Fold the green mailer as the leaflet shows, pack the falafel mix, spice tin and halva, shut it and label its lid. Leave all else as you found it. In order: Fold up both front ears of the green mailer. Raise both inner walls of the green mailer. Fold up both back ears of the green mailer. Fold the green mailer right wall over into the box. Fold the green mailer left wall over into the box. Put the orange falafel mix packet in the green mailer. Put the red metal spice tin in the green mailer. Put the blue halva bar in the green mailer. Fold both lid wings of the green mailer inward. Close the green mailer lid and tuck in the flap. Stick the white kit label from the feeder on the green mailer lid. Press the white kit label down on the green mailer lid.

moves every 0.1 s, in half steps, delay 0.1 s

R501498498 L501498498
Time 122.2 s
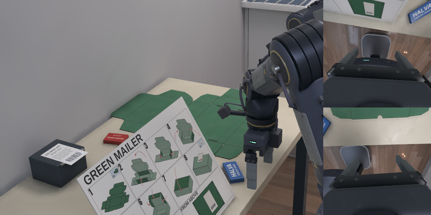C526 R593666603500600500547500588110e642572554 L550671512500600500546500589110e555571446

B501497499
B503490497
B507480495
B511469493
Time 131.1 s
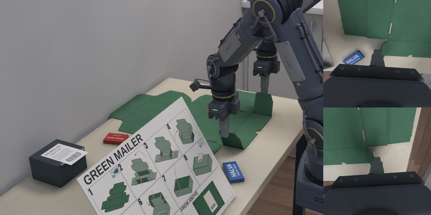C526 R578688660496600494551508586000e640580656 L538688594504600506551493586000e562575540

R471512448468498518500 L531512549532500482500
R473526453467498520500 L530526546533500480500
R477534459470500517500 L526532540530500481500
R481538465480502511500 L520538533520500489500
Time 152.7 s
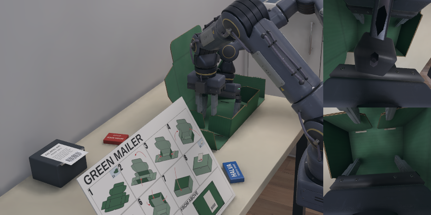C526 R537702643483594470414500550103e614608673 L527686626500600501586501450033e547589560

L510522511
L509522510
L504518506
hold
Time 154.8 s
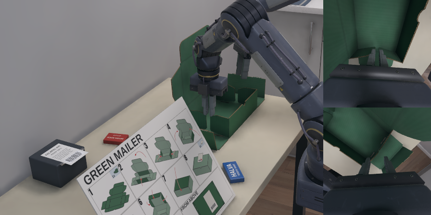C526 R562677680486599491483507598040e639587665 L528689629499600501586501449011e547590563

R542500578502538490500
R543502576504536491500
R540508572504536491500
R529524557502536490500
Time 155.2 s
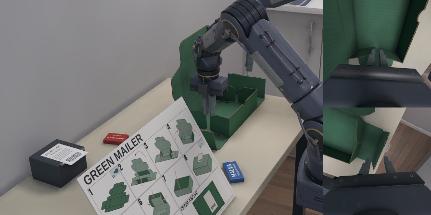C526 R571678697490599495511506599040e640588667 L528689629499600501586501449011e547590563

R515542540502536490500
R502562521504536491500
R493574506504536491500
R486582487502526495500
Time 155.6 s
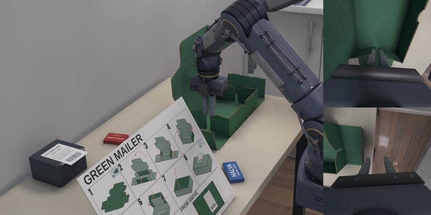C526 R575686707497600499538502592040e636592670 L528689629499600501586501449011e547590563

R483580475502516496500
R483554469
R484522471
R487502479
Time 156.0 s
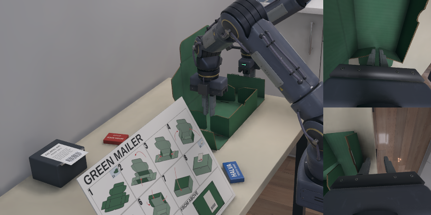C526 R572702703500600500550500586040e627597672 L528689629499600501586501449011e547590563

R492498483
R494490489
R494480489
R494472489
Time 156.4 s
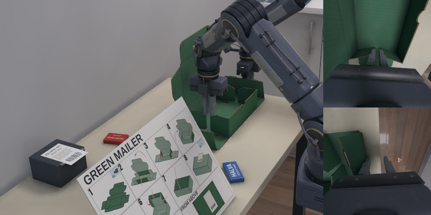C526 R570702700500600501550499586039e626597670 L528689629499600501586501449011e547590563

R493468486497500503500
R491468485488500508500
R490470483476500514500
R487472479470500517500
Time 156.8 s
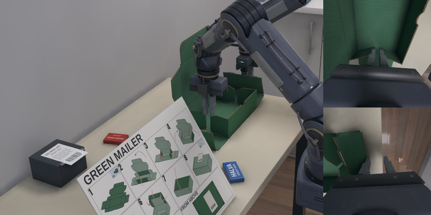C526 R569696698498600497551503586039e628595670 L528689629499600501586501449012e547590563

R485472474467500520500
R483476470467498520500
R482480468467500520500
R482484466467500520500
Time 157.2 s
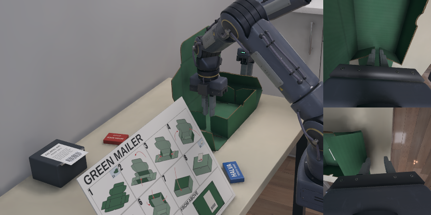C526 R567691694485596475548529583039e635597674 L528689629499600501586501449012e547590563

R482486466468500518500
R482488466468500518500
R482486466470500519500
R479478462476500514500
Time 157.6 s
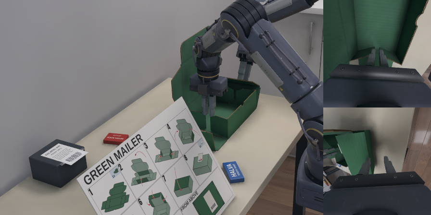C526 R563688687472584453542555572040e639602680 L528689629499600501586501449012e547590563

R477474457
R476478456506500496500
R477490459521500487500
R481500465530500483500
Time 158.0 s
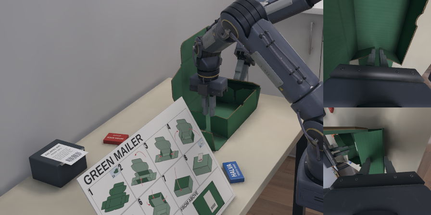C526 R558683679468578446540563567040e639602679 L528689629499600501586501449011e547590563

R484508471534500482500e471468463
R487520481536500488500
R488530488537500495500
R487540494539502500500
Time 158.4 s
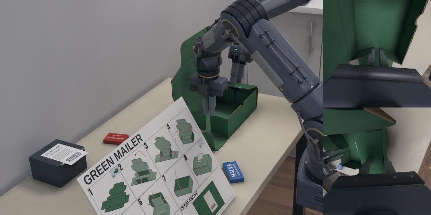C526 R555683674478593469546537581039e633592669 L528689629499600501586502449012e547590563

R485550500538502504500
R482558505538504508500
R484536506537504514500
R491524511537506516500
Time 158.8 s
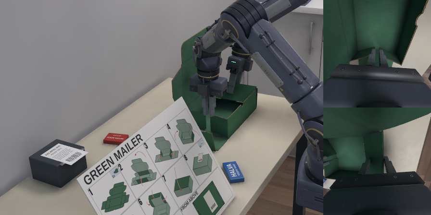C526 R552690673477597493547518586041e628589663 L528689629499600501586501449011e547591563

R491516511535506520500
R487510510533506524500
R488508508529506524500
R492502503515502515500
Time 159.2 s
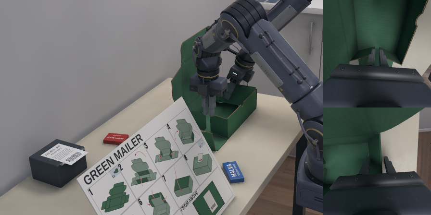C526 R550694675464591518549503587040e623584652 L528689629499600501586501449011e547591563

hold
R499498502502502501500
hold
hold
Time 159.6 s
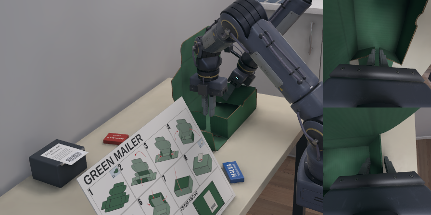C526 R548695676458587525551500586040e619582645 L528689629499600501586501449011e547590563

R502500501
R502506505503498503480
R503514517506498507500
R503516517506498507468
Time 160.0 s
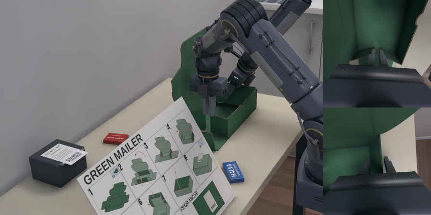C526 R548695677456586525550500587040e617582644 L528689629499600501586502449011e547590563

hold
R503506508
hold
hold
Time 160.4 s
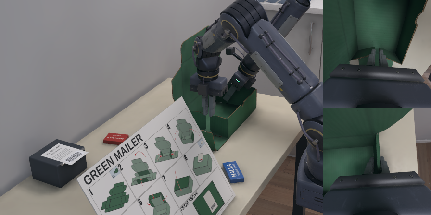C526 R549697678454585526549500587013e616583643 L528689629499600501586502449011e547590563

hold
R503502503
R503510503
R503518503
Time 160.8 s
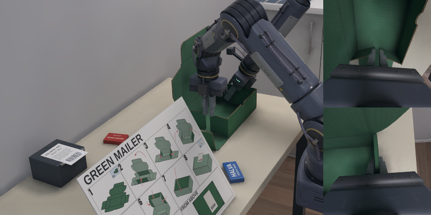C526 R549697678454585526550500587010e615583643 L528689629499600501586502449011e547590563

R503524503
R503528503
R505534504
R505538504
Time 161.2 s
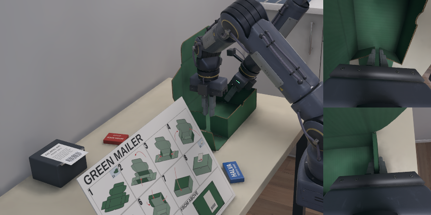C526 R549699679454584527550500587009e613584642 L528689629499600502586502449011e547590563

R505540504
R502540505
R502542505
hold
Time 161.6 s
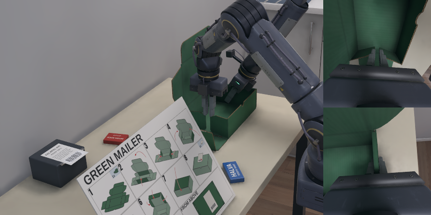C526 R549700679455586526550500587009e613585644 L528689629499600502586502449011e547591563

R501544507
hold
R501544507
hold
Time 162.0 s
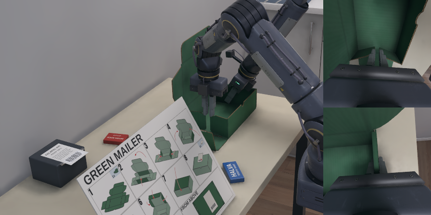C526 R549700678456586526550500587009e614585645 L528689629499600502586502449011e547591563

hold
R499532506 L500488496497484497500
R498522505 L499466497497468497529
R498520505 L498454495498462499500
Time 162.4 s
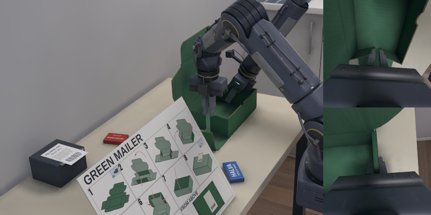C526 R549700678456586526550499587009e614585645 L528688629499600501588501453012e547590563

R496518505 L493456486500462500500
L485472469500464500500
L478486455500462500500
L474496449500462500500
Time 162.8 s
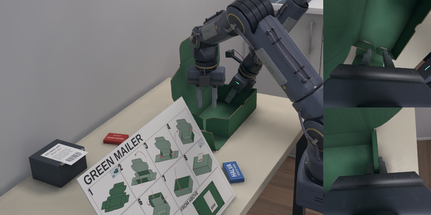C526 R549700678456586526550500587009e615585645 L526680625500600501598501479040e550586559

L473498447500462500500
L473498447500462500500
L472496446498462499500
L473496448498464499500
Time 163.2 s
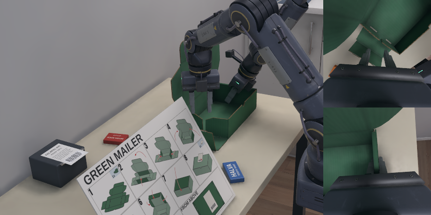C526 R549700678456586526550499587009e614585645 L521679614499600501600501508040e551583552

L473498447500464500500
L473498447500462500500
L473496447500462500500
L474500449500464500500
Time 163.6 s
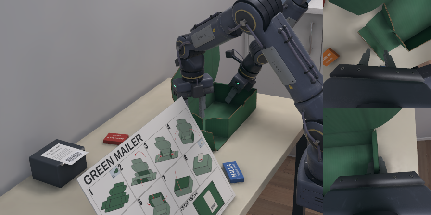C526 R549700678456586526550499587009e614585645 L514678601500600500592500538040e553580544

L476504455500464500500
L481514465498464499500
L483526475497462501500
L490538489499462502500
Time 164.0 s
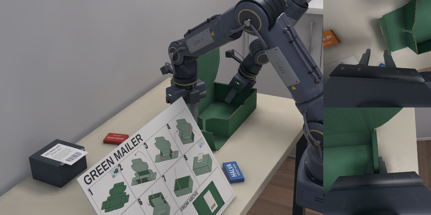C526 R549700678456586526550499587009e614585645 L509680592500600500579500562040e552580543

L495546498500462500500
L495552502500462500500
L498556505500466500500
L507564518500476500500
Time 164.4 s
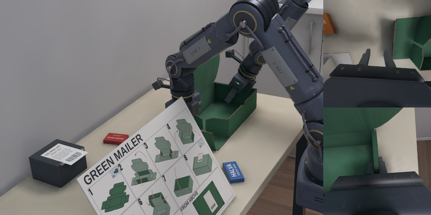C526 R549700678456586526550499587009e614585645 L507691591500600500558500581040e549583549

L515568531500486500500
L517546531500492500500
L516518527
L513504521
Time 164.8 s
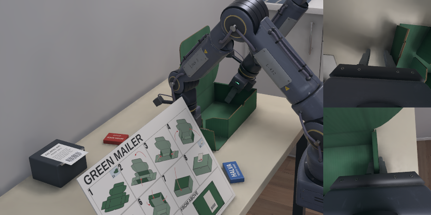C526 R549700678456586526550499587009e614585645 L509702596500600499550500587040e546588556

L511498516
L509490510
L509482510
L508474512502502501500
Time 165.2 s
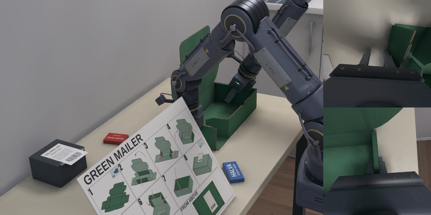C526 R549700678456586526550499587009e614585645 L511701599500600499549501587038e547587557

L509470515504502500500
L512468518514502493500
L514470522524502485500
R497520503 L516472527532502482500
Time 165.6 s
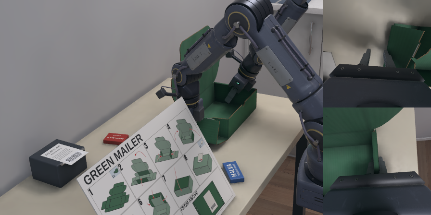C526 R549700679456586526550499587009e614585645 L512695600502600504549495587038e548585551

L519474530535500481500
L522478534535500481500
L521484536535500481500
L522488538535502481500
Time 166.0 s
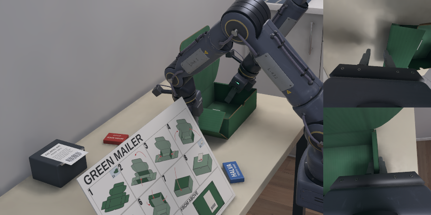C526 R549700679456586526550499587009e614585645 L515690606516595528547468582039e543586541

L522490538535502481500
L523492537532500482500
L521488536531500483500
L522480538524500486500
